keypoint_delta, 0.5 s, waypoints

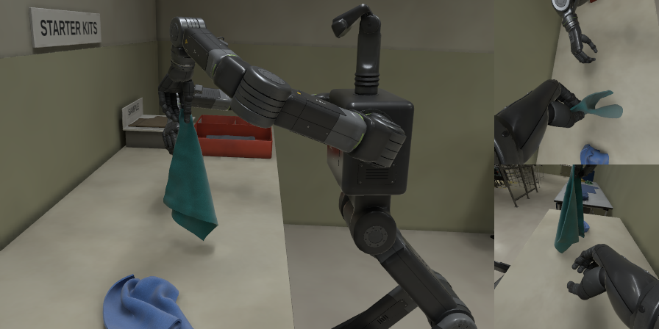R -168 383 1385, 47 87 -15, -28 -2 -96, 27, tips 15 26 124, 21 68 125, 4 67 125, -12 68 121, -27 70 109. L -154 229 1149, 14 97 -22, 54 -26 -80, 0, tips 16 -38 125, 25 -51 126, 5 -51 127, -12 -47 121, -27 -49 109. Base. Camera 602, 1 29 96, 100 -4 0

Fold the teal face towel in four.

R478530526530468436512466454t500500500i500501500m500501500r500500500l500501500 L500500500t502475489i495514494m500508496r500500500l500500500 B500500500
